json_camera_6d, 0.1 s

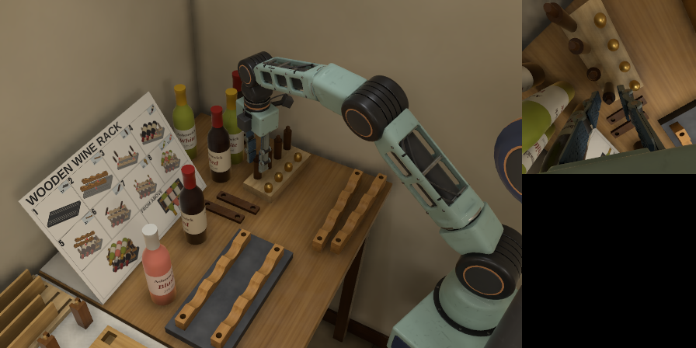R -9 -37 1426, 0 71 71, 64 55 -55, 36. Base. Camera 1070, 0 -71 -71
{"arm": {"position": [-0.009, -0.037, 1.426], "rotation": [0.771, -0.450, 0.451, 0.637, 0.545, -0.545], "gripper": 0.036}, "base": [0.000, 0.000, 0.000]}

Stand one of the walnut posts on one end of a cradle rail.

{"arm": {"position": [-0.009, -0.031, 1.433], "rotation": [0.772, -0.449, 0.451, 0.636, 0.547, -0.544], "gripper": 0.036}, "base": [0.000, 0.000, 0.000]}
